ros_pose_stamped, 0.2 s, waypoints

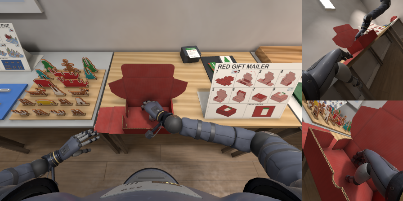R 459 22 830, 29 21 -93, 76 55 36, 52, tips 15 14 124, 21 80 125, 4 80 125, -13 80 122, -27 83 109. L 310 295 788, 45 -56 -70, -44 54 -72, 94, tips 15 8 124, 20 -98 126, 4 -103 125, -12 -103 122, -28 -102 104. Base. Head 0 56. Camera 120 0 1449, 57 0 -82, 0 -100 0
right_pose: {position: {x: 0.4590, y: 0.0216, z: 0.8296}, orientation: {x: 0.446, y: 0.876, z: 0.163, w: 0.082}}
right_gripper: {position: 0.0517}
right_thumb: {thumb_x: 0.0150, thumb_y: 0.0136, thumb_z: 0.1242}
right_index: {index_x: 0.0209, index_y: 0.0802, index_z: 0.1252}
right_middle: {middle_x: 0.0042, middle_y: 0.0804, middle_z: 0.1253}
right_ring: {ring_x: -0.0128, ring_y: 0.0804, ring_z: 0.1216}
right_little: {little_x: -0.0273, little_y: 0.0827, little_z: 0.1092}
left_pose: {position: {x: 0.3100, y: 0.2953, z: 0.7884}, orientation: {x: -0.308, y: 0.868, z: -0.369, w: 0.126}}
left_gripper: {position: 0.0939}
left_thumb: {thumb_x: 0.0151, thumb_y: 0.0085, thumb_z: 0.1242}
left_index: {index_x: 0.0205, index_y: -0.0983, index_z: 0.1265}
left_middle: {middle_x: 0.0040, middle_y: -0.1026, middle_z: 0.1251}
left_ring: {ring_x: -0.0122, ring_y: -0.1025, ring_z: 0.1217}
left_little: {little_x: -0.0282, little_y: -0.1017, little_z: 0.1038}
base: {forward: 0.0000, left: 0.0000, turn_left: 0.000}
head: {pan: 0.000, tilt: 0.969}

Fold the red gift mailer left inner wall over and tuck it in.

right_pose: {position: {x: 0.4594, y: 0.0201, z: 0.8224}, orientation: {x: 0.447, y: 0.876, z: 0.164, w: 0.083}}
right_gripper: {position: 0.0573}
right_thumb: {thumb_x: 0.0142, thumb_y: 0.0086, thumb_z: 0.1251}
right_middle: {middle_x: 0.0042, middle_y: 0.0800, middle_z: 0.1253}
right_ring: {ring_x: -0.0127, ring_y: 0.0805, ring_z: 0.1216}
left_pose: {position: {x: 0.3045, y: 0.2964, z: 0.7710}, orientation: {x: -0.338, y: 0.832, z: -0.403, w: 0.174}}
left_gripper: {position: 0.0940}
left_thumb: {thumb_x: 0.0153, thumb_y: 0.0079, thumb_z: 0.1243}
left_index: {index_x: 0.0206, index_y: -0.1026, index_z: 0.1248}
left_middle: {middle_x: 0.0040, middle_y: -0.1030, middle_z: 0.1251}
left_ring: {ring_x: -0.0122, ring_y: -0.1026, ring_z: 0.1217}
left_little: {little_x: -0.0281, little_y: -0.1018, little_z: 0.1039}
